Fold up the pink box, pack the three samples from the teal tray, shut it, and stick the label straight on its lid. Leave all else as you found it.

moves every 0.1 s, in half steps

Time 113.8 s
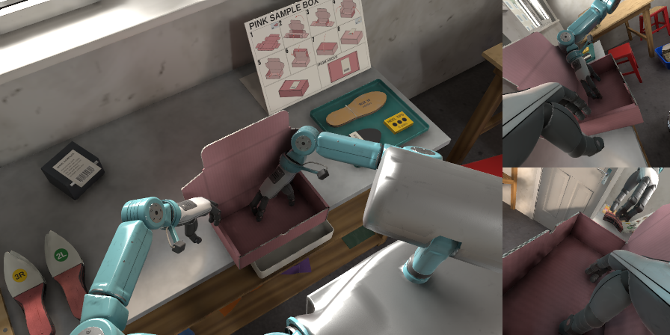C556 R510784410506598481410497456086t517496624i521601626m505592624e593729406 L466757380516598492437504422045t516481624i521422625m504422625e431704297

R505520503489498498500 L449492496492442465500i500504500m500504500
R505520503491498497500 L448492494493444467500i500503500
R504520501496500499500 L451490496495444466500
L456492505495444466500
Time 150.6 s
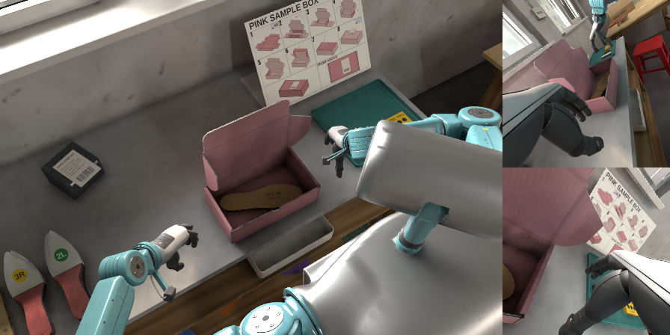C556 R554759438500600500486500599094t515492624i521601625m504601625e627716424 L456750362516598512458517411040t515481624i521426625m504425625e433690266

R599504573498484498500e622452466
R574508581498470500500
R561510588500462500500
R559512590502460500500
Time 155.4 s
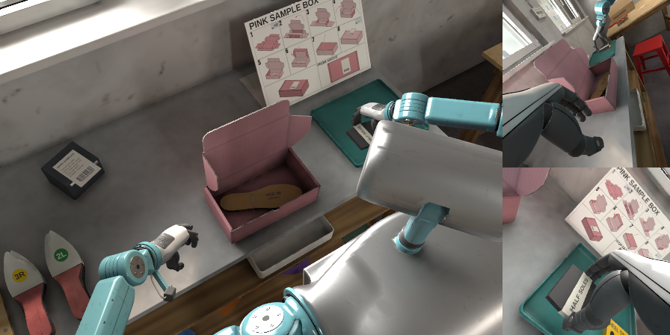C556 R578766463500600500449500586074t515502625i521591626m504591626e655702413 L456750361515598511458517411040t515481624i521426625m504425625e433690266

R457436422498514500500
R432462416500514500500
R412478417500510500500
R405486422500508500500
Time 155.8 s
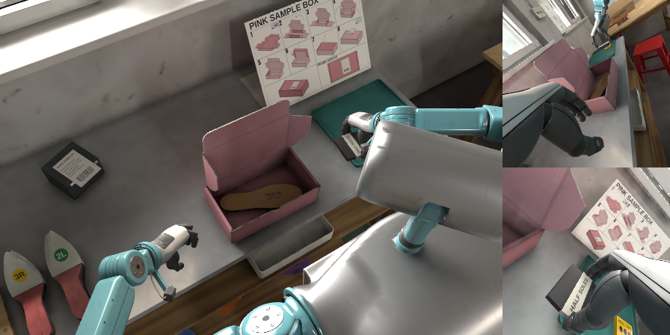C556 R563759446500600500457500590074t515502625i521591626m504591626e650705416 L456750361515598511458517411040t515481624i521426625m504425625e433690266

R398492431e401552540
R393498438e386548536
R389500441e379546529
R391502440e373542518
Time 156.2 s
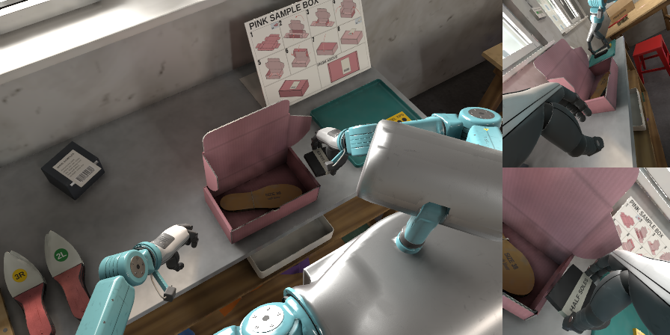C556 R541758432500600500458500591074t515502625i521591626m504591626e627716423 L456750361515598511458517411040t515481624i521426625m504425625e433690266

R392502442e372536508
R390500447e372528496
R387504451e374520488
R392504459e386510482
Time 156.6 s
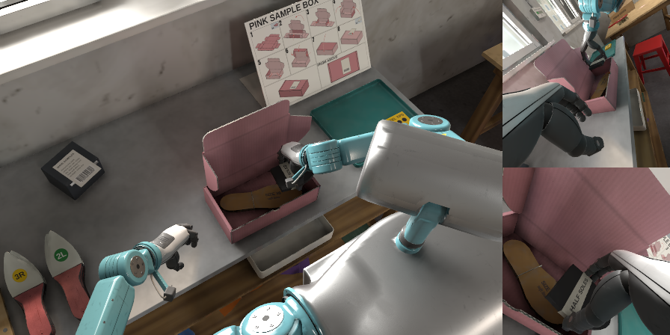C556 R517759422500600500458500591074t515502625i521591626m504591626e600722423 L456750361515598511458517411040t515481624i521426625m504425625e433690266

R431504475
hold
R500500500
hold
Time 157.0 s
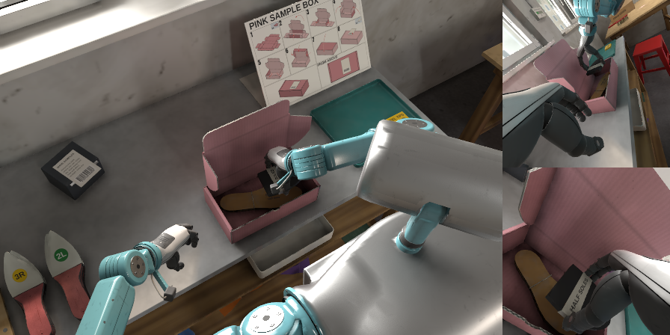C556 R512759420500600500458500591074t515502625i521591626m504591626e591723421 L456750362515598511458517411040t515481624i521426625m504425625e433690266

hold
R494514511
R489528522
R491546518t499519500i500487500
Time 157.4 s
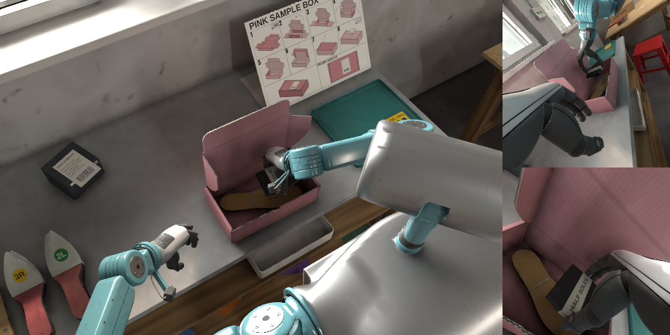C556 R511762422500600500458500591074t515502625i521591626m504591626e591723421 L456750361515598511458517411040t515481624i521426625m504425625e433690266

R497556507
R500562498
R500558500
R500544500
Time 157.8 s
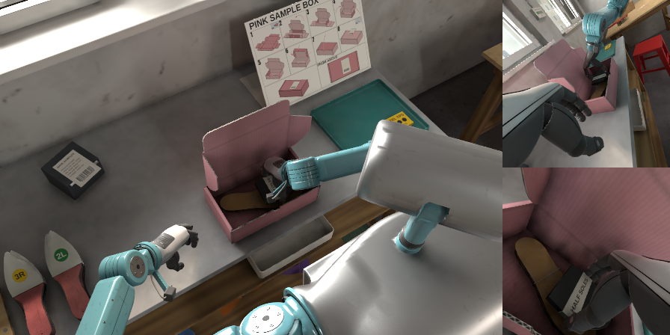C556 R510776423500600500458500591074t514502625i521591626m504591626e592728418 L456750361515598511458517411040t515481624i521426625m504425625e433690266

R502528500t502518500
R500518500e502502500
R500518500
R500510500
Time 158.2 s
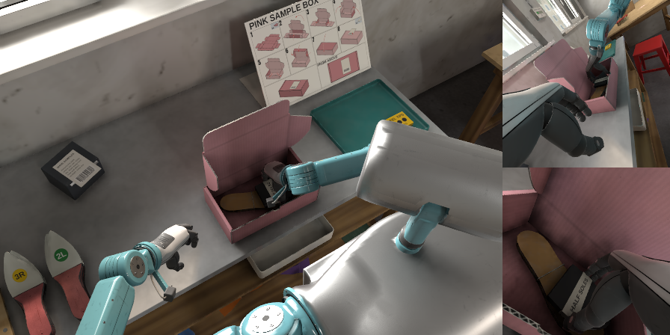C556 R510780423500600500458500591074t514502625i521591626m504591626e592730417 L456750362515598511458517411040t515481624i521426625m504425625e433690266

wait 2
R500500500t501509500i500493500m500497499
Rt499500500i500499500m500499500
Rt500499500i500501500m500501500
Rt500499500i500502500m500502500
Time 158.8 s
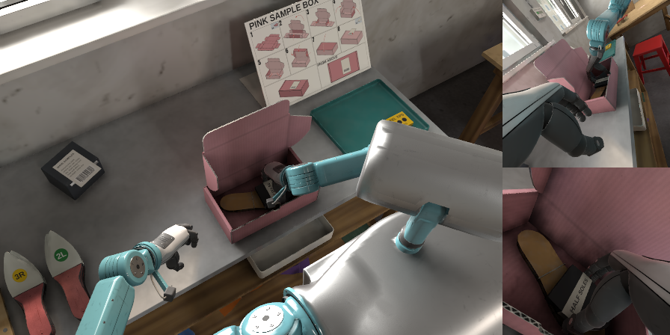C556 R510780423500600500458500591076t514500625i521591626m504591626e592730417 L456750361515598511458517411040t515481624i521426625m504425625e433690266

Rt500499500i500503500m500503500
Rt500498500i500503500m500504500
Rt500494500i500506500m500507500
Ri500506500m500506500
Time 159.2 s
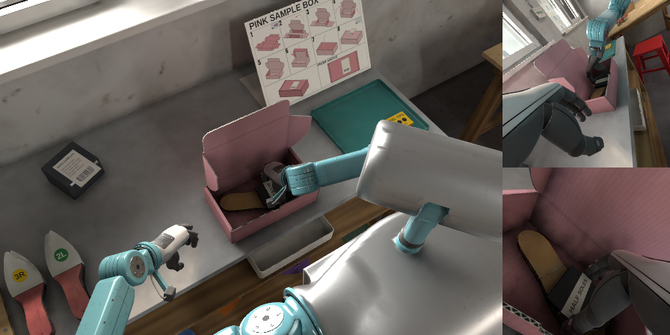C556 R510780423500600500458500591087t514496625i522597626m504597626e592730417 L456750361515598511458517411040t515481624i521426625m504425625e433690266

Rt501497500
Rt501499500
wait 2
R500446500t500504500i500496500m500496500
R506396501
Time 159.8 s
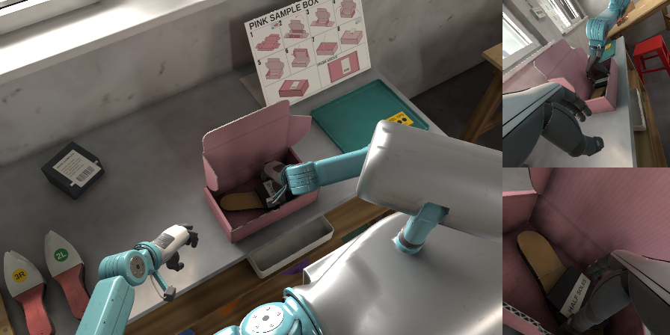C556 R510776422500600500458500591090t515494625i522599626m504599626e592729418 L456750362515598511458517411040t515481624i521426625m504425625e433690266

R547394503i500496500m500496500e534458533
R592426506t500503500i500496500m500496500e578464532
R616458526t500499500i500501500m501500500e611472525
R621482547t500507501i499496501m500498500e629472512
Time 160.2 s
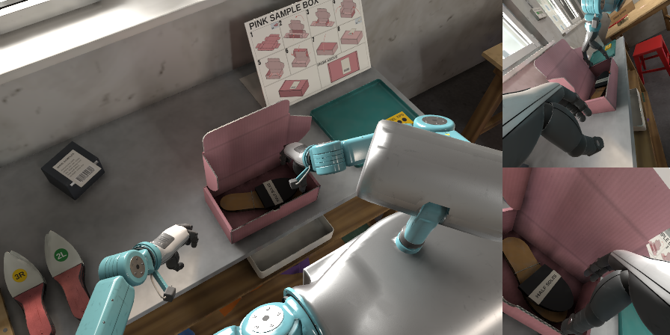C556 R525759425499600500458499591081t515498625i521594626m504595626e606722424 L456750361515598512458517411040t515481624i521426625m504425625e433690266

R621496560t500501500i500499500m500498500e638466500
R620498564t500504500m500498500e638458488
R620500564t500514500i500491500m500494499e634450477
R618500564t501528499i499483500m500490499
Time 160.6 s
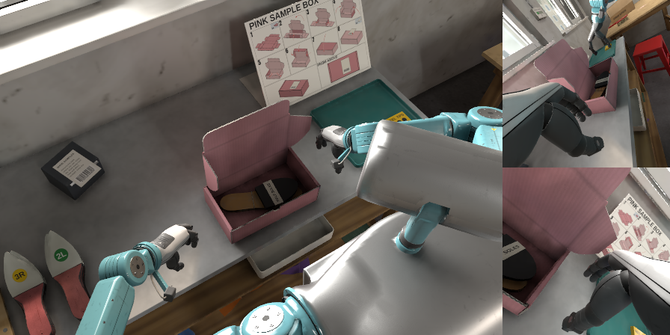C556 R551759438500600500458500591073t515504625i521592626m504592625e635713422 L456750361516598512458517411040t515481624i521426625m504425625e433690266

R609502572500498500500t500498500i500501500m500499500
R600504581500496500500t500488499m500504500
R597506586500496500500
R597506586500496500500i500504499
